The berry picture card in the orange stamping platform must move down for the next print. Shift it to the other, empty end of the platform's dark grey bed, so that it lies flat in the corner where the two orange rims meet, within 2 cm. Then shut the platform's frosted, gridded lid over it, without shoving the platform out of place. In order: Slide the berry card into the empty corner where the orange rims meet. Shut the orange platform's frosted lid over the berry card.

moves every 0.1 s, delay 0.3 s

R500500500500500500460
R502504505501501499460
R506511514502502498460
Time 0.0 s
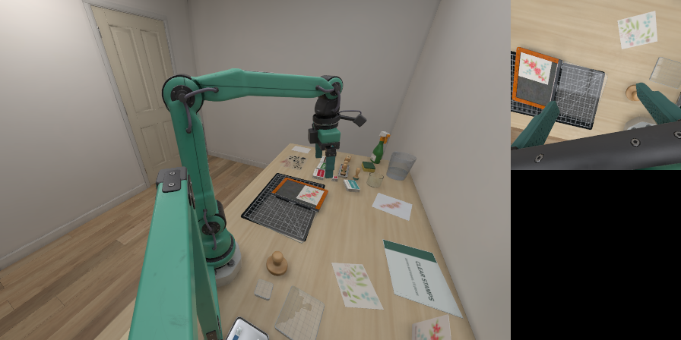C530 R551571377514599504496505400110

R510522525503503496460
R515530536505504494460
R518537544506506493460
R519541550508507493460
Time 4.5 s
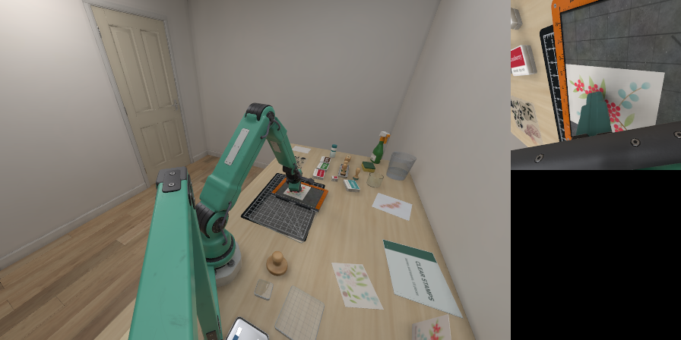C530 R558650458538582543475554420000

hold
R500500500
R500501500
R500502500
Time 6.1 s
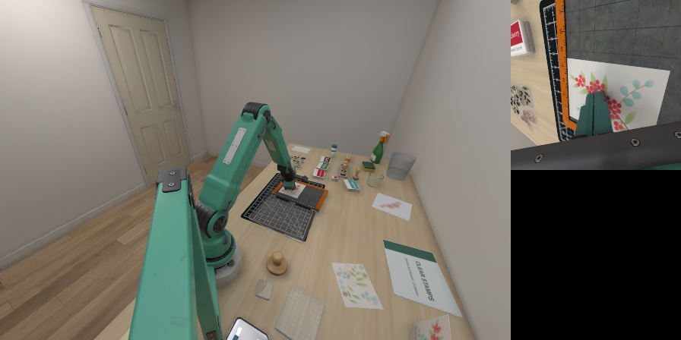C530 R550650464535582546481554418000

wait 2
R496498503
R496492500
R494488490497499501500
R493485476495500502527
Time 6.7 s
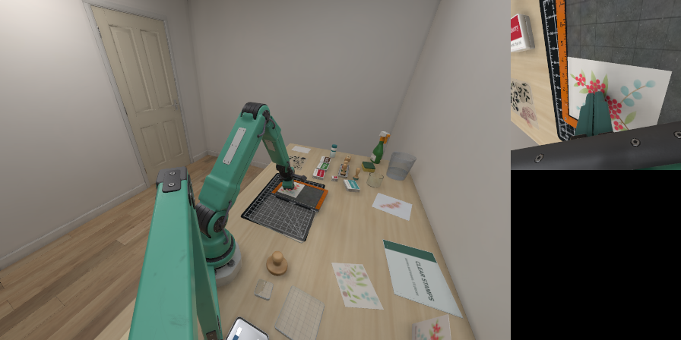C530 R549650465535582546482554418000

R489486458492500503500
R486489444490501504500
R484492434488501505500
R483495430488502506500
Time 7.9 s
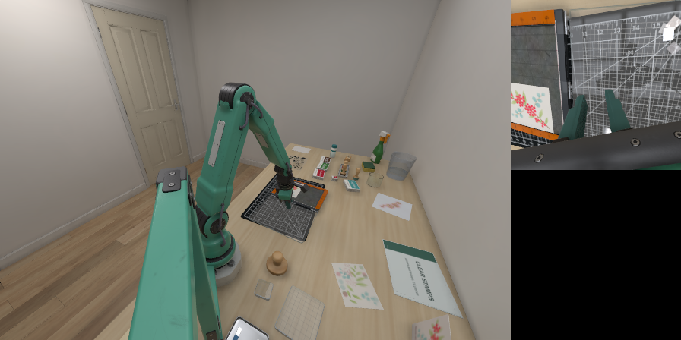C530 R536643412520596517469523408027

R483506430492512511500
R484508436494512511500
R487510447495511509500
R490512460497509507500
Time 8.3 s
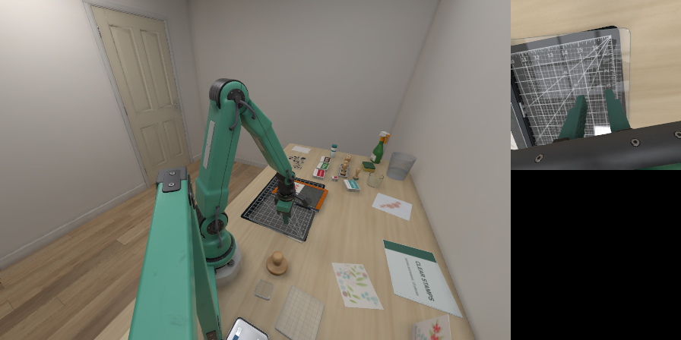C530 R530644388509599505458509410027

R494510476
R497505489499503502500
R499502496
hold
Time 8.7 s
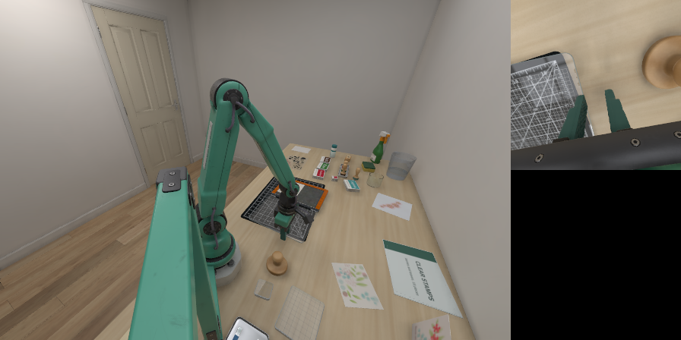C530 R526648374501600500448501415027

hold
hold
R501505501
R502510502
R502514503500500501500
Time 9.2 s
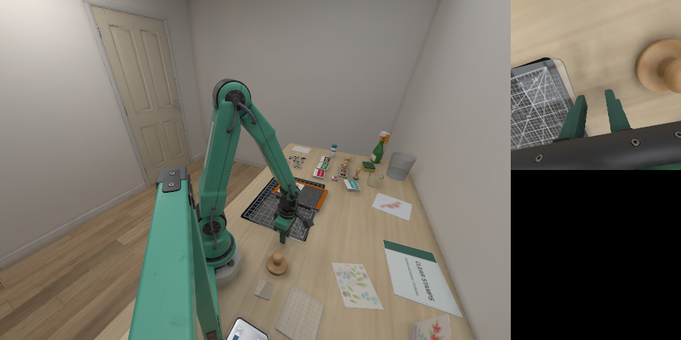C530 R526648373500600500447500415027

R503513504
R503510505
R503506505500500500500
R503503504
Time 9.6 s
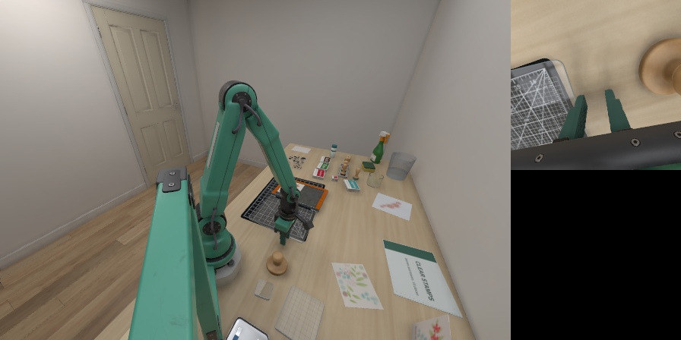C530 R527652374500600500447500415027

R503501504
R502498503
R502495502
R501490502
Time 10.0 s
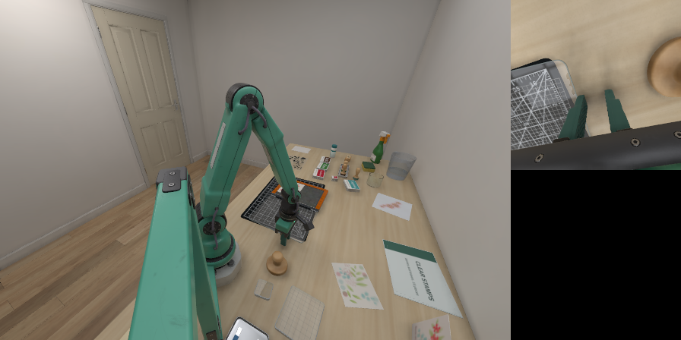C530 R527654375499600500447500415026

R502484502
R502478503501500498500
R503472504501500497500
R504467506502500494500
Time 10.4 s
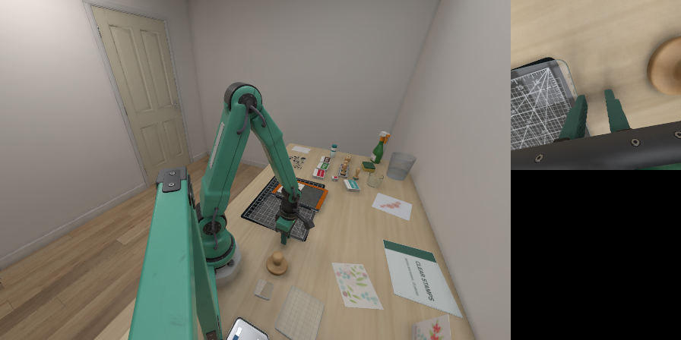C530 R528651375499600500447499415026

R506462508504500491500
R508459512506500487500
R510456516508501483500
R513454521510502481500
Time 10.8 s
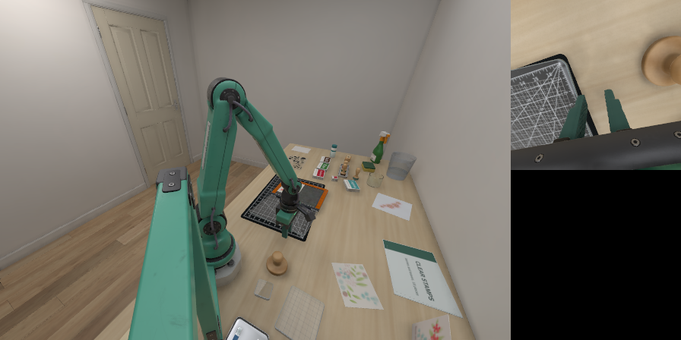C530 R529641376504600502447504415026

R516453525511502480500
R518455530513502480500
R520458534514503480500
R522462537514503482500
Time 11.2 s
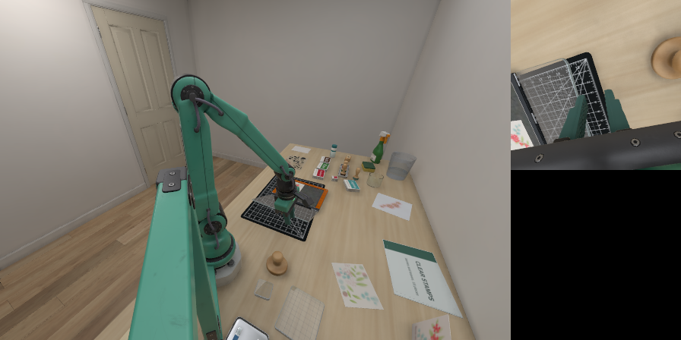C530 R532627382523597511448522417026

R524466539514502485500
R525472540514502487500
R525477540513501489500
R523483537511501491500
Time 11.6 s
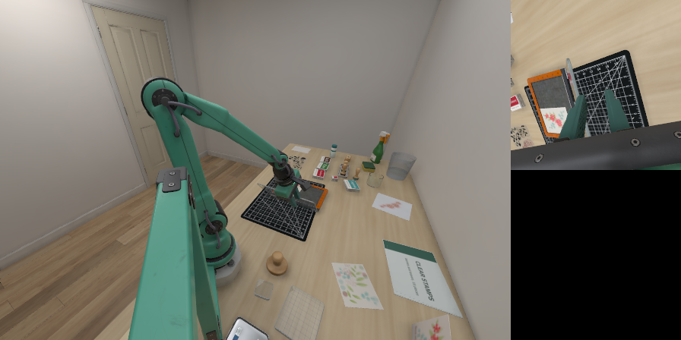C530 R539614393543587524452544424027

R521486533509500493500
R517487527507500495500
R514486522505500497500
R512486518503500499500
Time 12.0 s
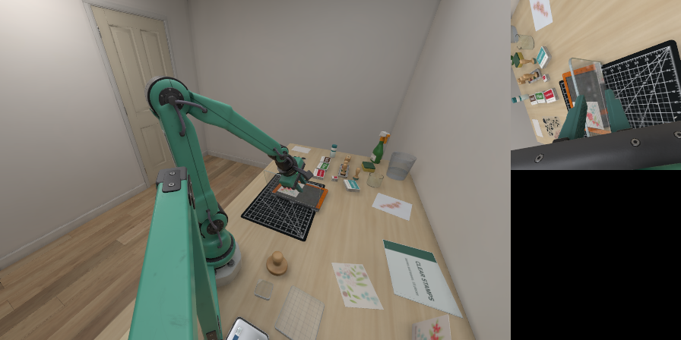C530 R546607405552578534457559431027

R510488516
R509491515500499501500
R509495515499499502500
R510501517496498506500
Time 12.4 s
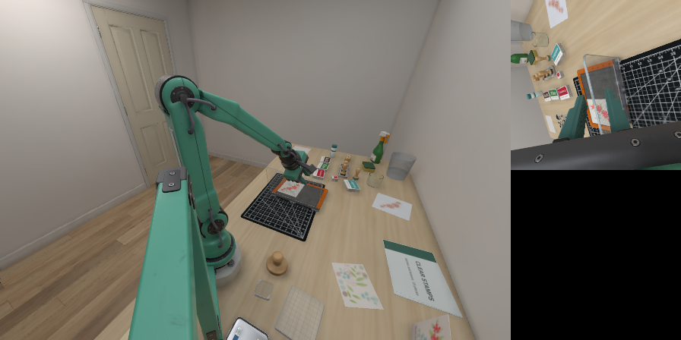C530 R551602412554575538458563434027

R510505517494498508500
R508505513494498507500
hold
hold
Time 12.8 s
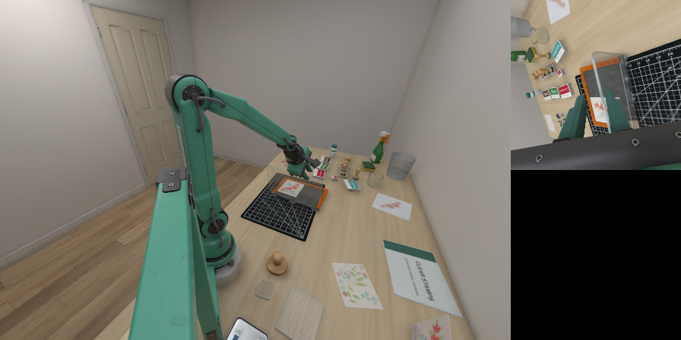C530 R554602417549579536456558431027

hold
hold
R499505511496498506500
R498509522492496512500
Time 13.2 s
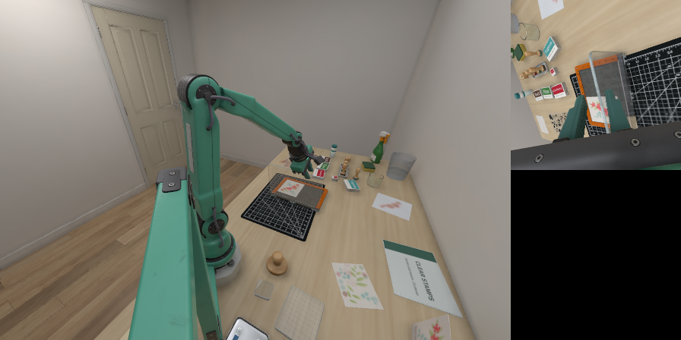C530 R555603419546582534455554429027

R497510535488495517500
R497507541487495519521
R495506542486496519500
R492507539485497519540
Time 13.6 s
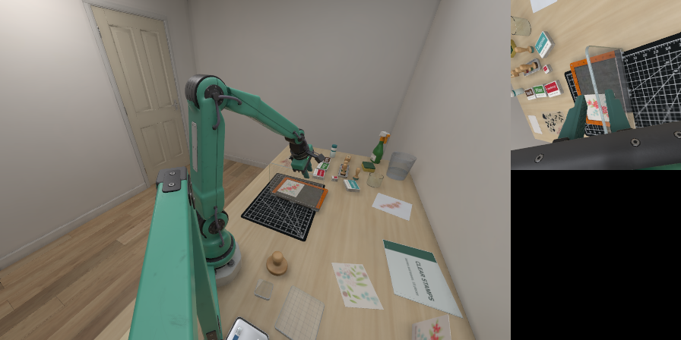C530 R555605424536589529453544424027

R490510536485498518524
R491512534484499517527
R497513530484499517500
R504514526484500516517
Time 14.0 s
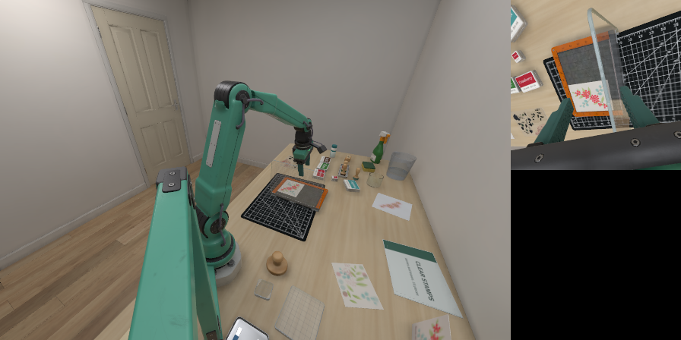C530 R553607437514598514449519416072

R510517524484500515500
R513521524486500513500
R516528527488500511500
R518534529491500508500
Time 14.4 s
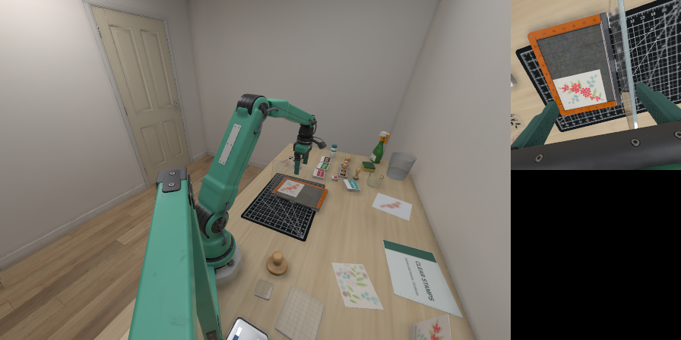C530 R553611447496600495448494415110

R518540529494500505500
R516544525496500503500
R513545521
R511546517
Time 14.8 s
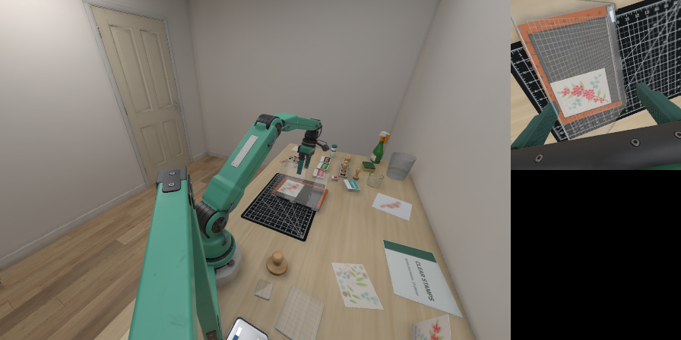C530 R559622456485597483449478417110

R508543512
R506538509
R504532506
R502526503
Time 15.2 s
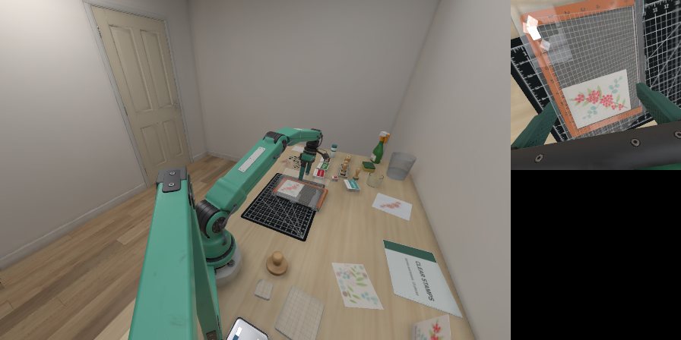C530 R563636463484597482450476417110

R502518502
R502511502
R502505502
R503502503
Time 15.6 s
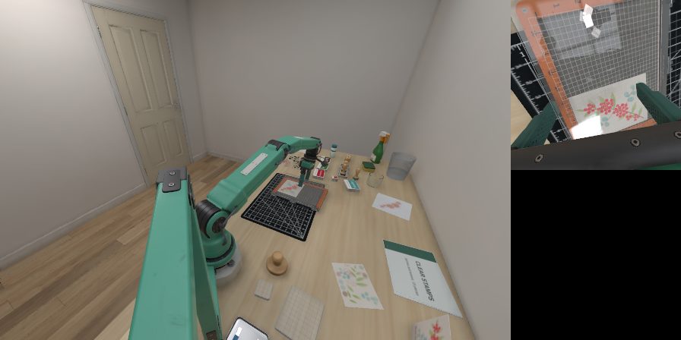C530 R564646464484597482450476417110

R503500503
R503499504
hold
hold
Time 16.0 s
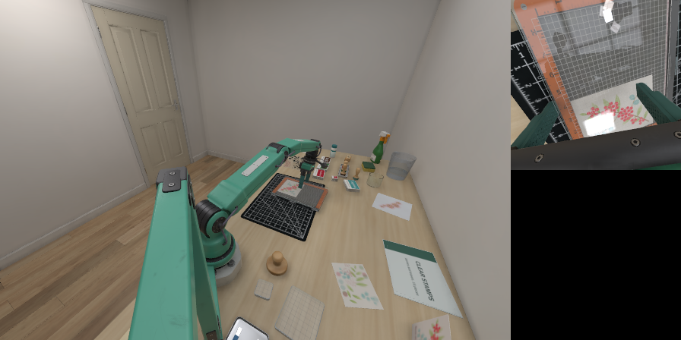C530 R564648465484597481450476417110

hold
hold
R500491500502500499500
R500481500504500497500
R499469499506500494500
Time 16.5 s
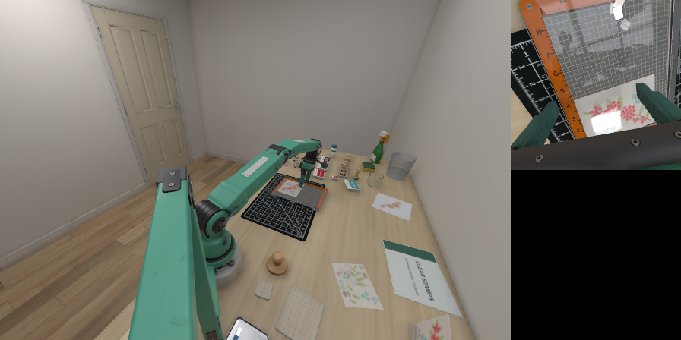C530 R565647466484597482450476417110

R498462497509500492500
R495457494511500490500
R492455490512500489500
R490458488513500489500
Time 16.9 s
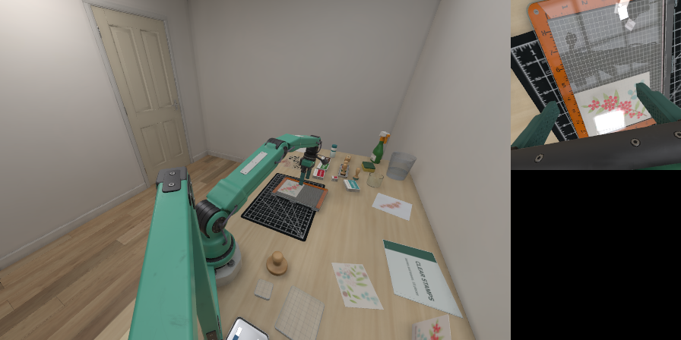C530 R565639466489599488449484416110

R489463487512500489500
R489471488511500490500
R490477490509500492500
R493486493
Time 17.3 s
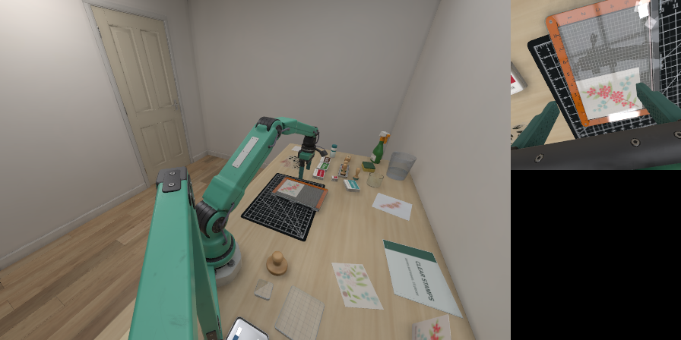C530 R562625462502600502448503415110

hold
hold
hold
hold
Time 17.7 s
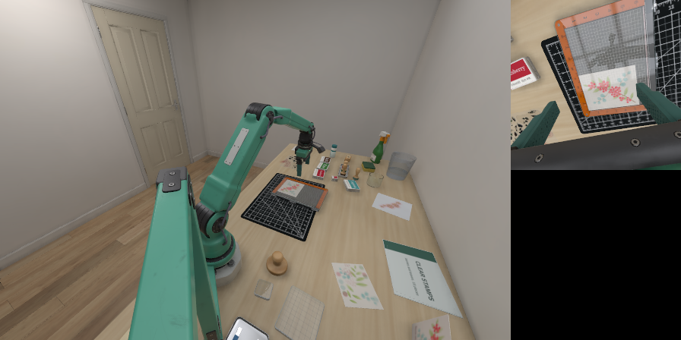C530 R559619460509599510448513415110

hold
hold
hold
hold
